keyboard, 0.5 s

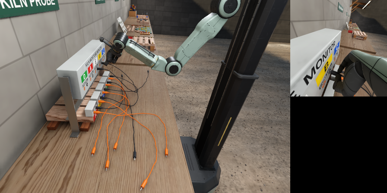R -242 407 1033, -47 88 0, 4 2 100, 0, tips 23 42 129, 24 68 131, 8 52 85, -13 48 76. Base. Camera 622, 3 53 85, 100 -6 0

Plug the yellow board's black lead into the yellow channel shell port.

> d3 f1 thumb 3 10 -6 index 3 -8 -5 middle 0 0 -9 ring 0 1 -7
